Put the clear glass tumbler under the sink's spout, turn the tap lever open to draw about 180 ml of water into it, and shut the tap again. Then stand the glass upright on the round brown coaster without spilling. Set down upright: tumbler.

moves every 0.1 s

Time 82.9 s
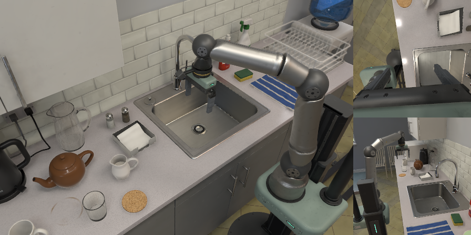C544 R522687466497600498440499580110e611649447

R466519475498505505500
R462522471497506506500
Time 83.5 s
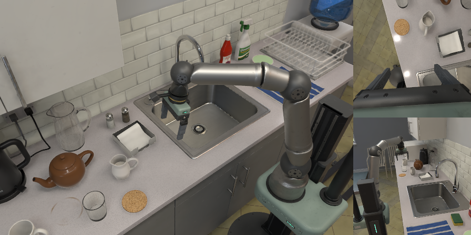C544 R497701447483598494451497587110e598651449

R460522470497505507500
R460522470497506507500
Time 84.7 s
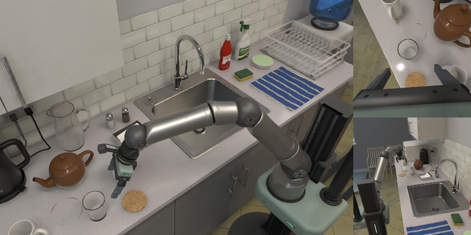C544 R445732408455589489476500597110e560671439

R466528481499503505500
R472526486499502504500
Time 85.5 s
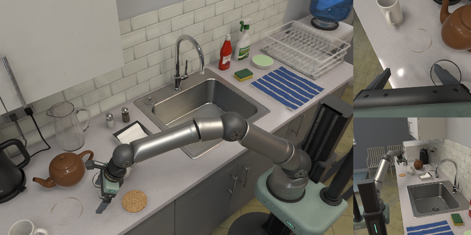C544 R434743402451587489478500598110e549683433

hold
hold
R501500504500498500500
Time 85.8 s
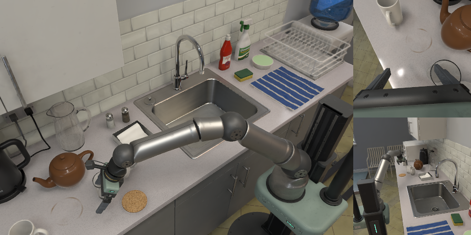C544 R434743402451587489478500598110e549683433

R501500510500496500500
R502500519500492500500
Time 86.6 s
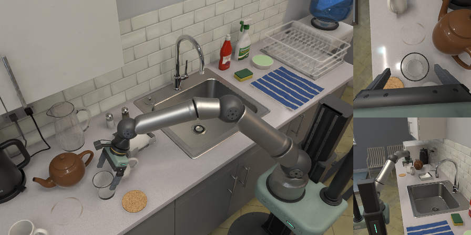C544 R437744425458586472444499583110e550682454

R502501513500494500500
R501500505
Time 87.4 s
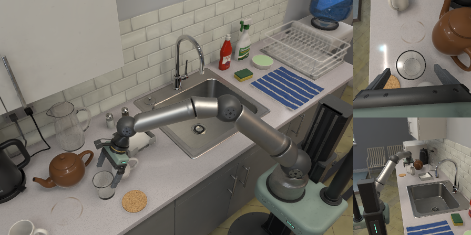C544 R436746427459587471441500581110e549684457

R491522492
R489524491
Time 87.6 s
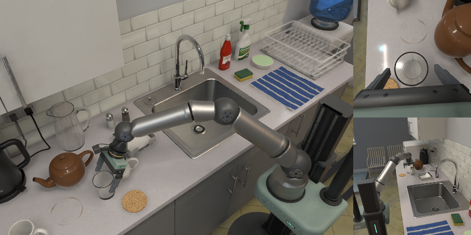C544 R434752425460587471441500581110e547686456

R489523492
R492517494
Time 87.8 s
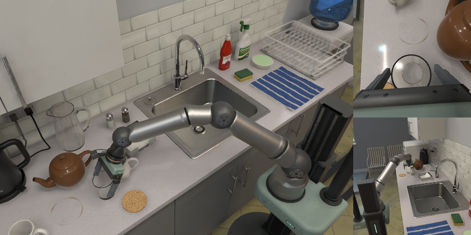C544 R431756423460587471441500581110e544690455

R496511497
R498505499
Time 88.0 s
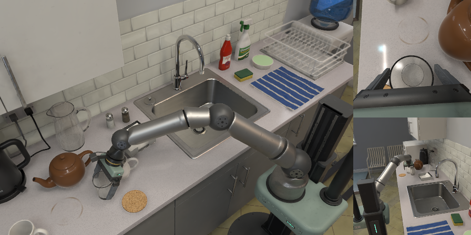C544 R431758423459587471441500581110e543692455

hold
hold
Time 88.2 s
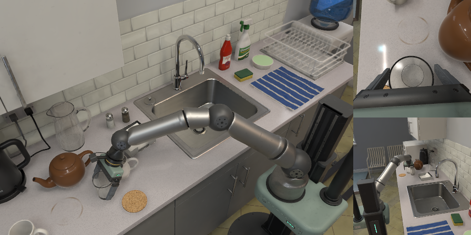C544 R431758422459587471441500581110e542692454

R500499500500500500460
R500500500500500500460
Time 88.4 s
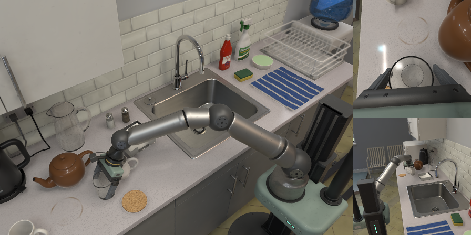C544 R430758422459587471441500581087e542692454

R500501500500500500460
R500501500500500500460
R500501500500500500490
R500501500500500500490
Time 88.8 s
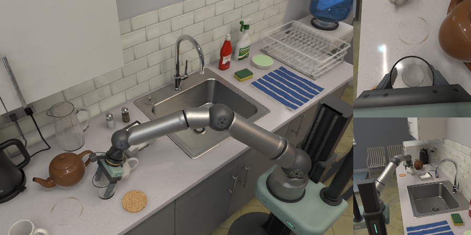C544 R431758422459587471441500581079e542692454

R500501500500500500490
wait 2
R501495498
R503487496
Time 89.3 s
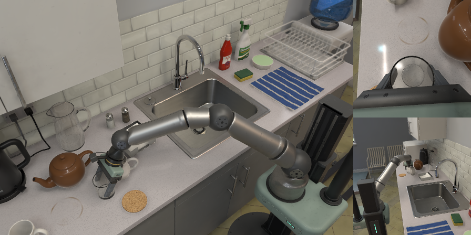C544 R431758422460587471441500581079e543692454

R509474492500501500500
R516466490500502500500
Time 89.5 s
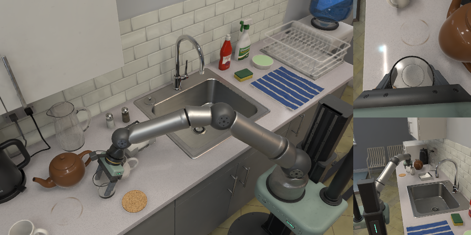C544 R432753421459587471441500581079e544689453

R526468491500505500500e526467499
R536476494500508500500
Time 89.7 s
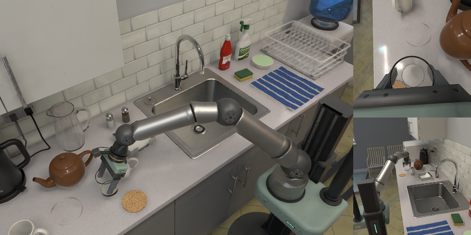C544 R438746419458587472444500583079e550682453

R547486499500511500500
R553494505500513499500
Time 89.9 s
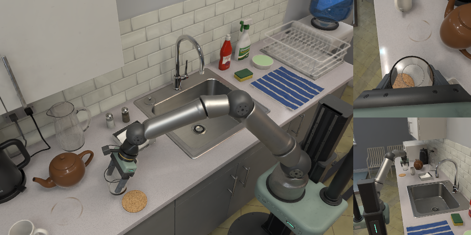C544 R448743418456586476451499587079e560672452

R553499514500514499500
R551500521500514499500
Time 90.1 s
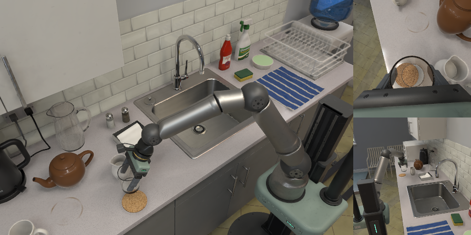C544 R459742421454586481461500592079e570663451

R548500527500513500500
R544501534500513500500
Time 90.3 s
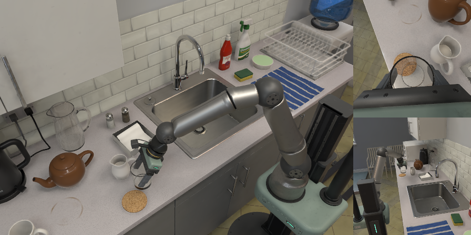C544 R470742427451586485471500596079e581657450

R539502541500512499500
R534501545500511499500
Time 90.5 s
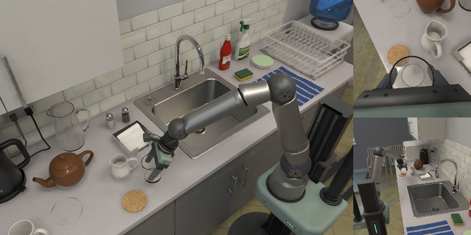C544 R479743435450586490480500598079e589654450

R528502549500510499500
R525502551500509499500
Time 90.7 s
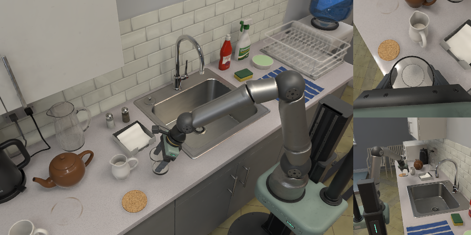C544 R485743446450586494488500599079e595652450

R523502552500508500500
R522502552501508500500
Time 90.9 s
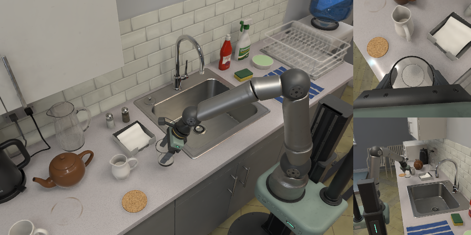C544 R490744458450586496494500600079e599651451

R522502552500509500500
R522502551500509500500
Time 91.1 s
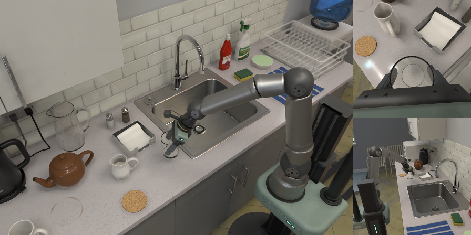C544 R495745469450586500501500600079e602650452

R523502552500508500500
R522502552500508500500
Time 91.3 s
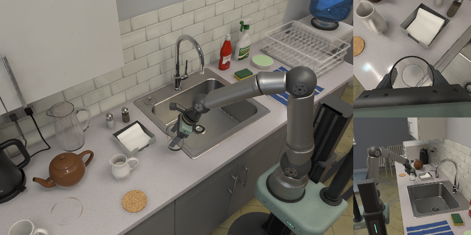C544 R500745480450586503507501600079e604650453

R523502552500509499500
R523503552501509499500
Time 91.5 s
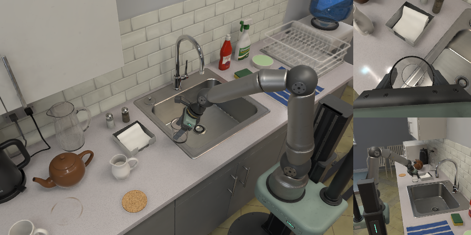C544 R505746492450587506513501599079e605650455

R522503552501508500500
R522503552500508500500
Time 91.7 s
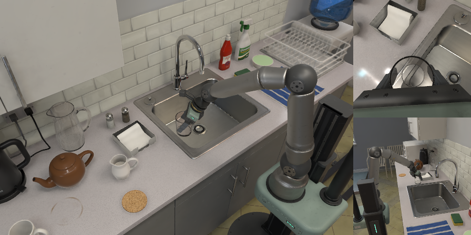C544 R510747504451587510520500598079e605650457

R523504552500509500500
R522506552500509500500e499504519
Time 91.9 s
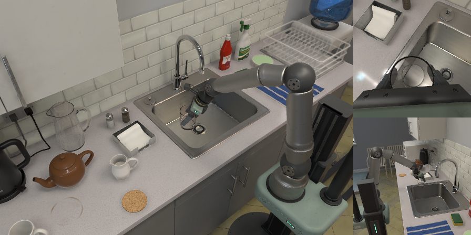C544 R515748515452587513526500597079e605651460

R521510551500508500500
R521515550500508500500
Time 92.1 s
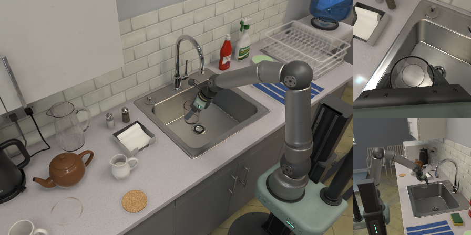C544 R519750527453587516532501595079e604652465

R518521547501508500500
R516527545501508500500
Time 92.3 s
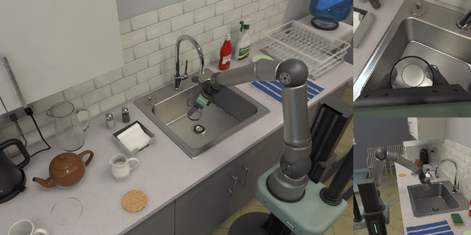C544 R523755537454587519538500593079e602654471

R513534541500507500500
R511540535500507500500
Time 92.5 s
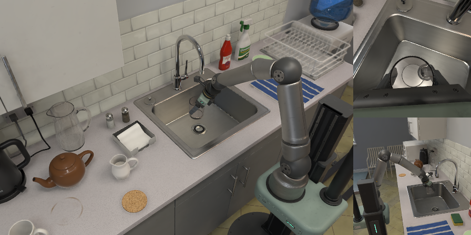C544 R526762546455587521543500590079e600657478

R508545531500506500500
R506547527500505500500
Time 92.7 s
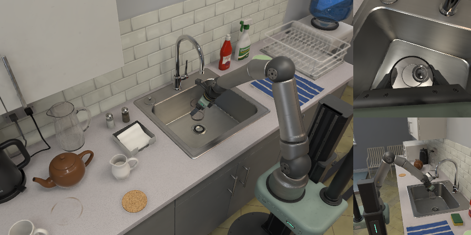C544 R528772554456587523547500588079e597662487

R505546523500504500500
R504544519500504500500
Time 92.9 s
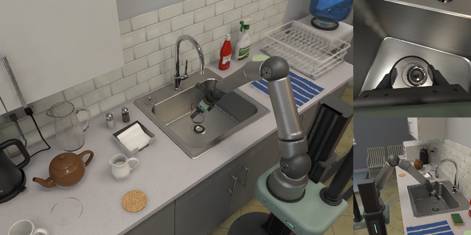C544 R529782559457587525550500587079e596668495

R503539513500503500500
R501533508
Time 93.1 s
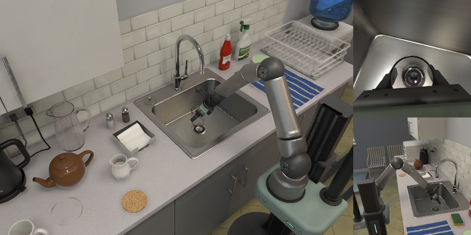C544 R530792562457587526552500585079e595673503

R501523503
R500516500
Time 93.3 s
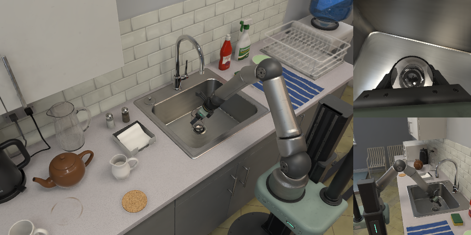C544 R530797563457587526552500585079e596677507

R500507499
hold
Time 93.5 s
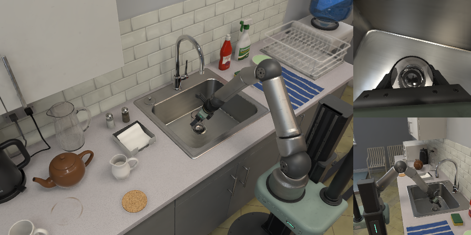C544 R530800563457587526552500585079e596678508

hold
R500499500
hold
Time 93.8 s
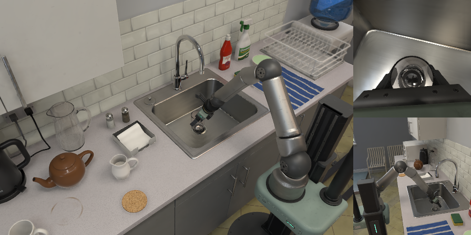C544 R530800563457587526552500585079e596678508

R500500500
R500502500
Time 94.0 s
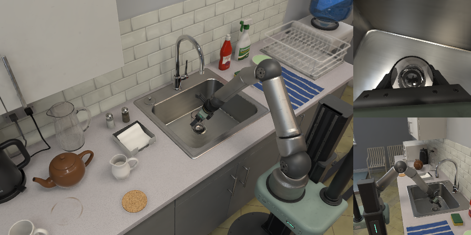C544 R530800563457587526552500585079e596678508

R501503501
R501503501
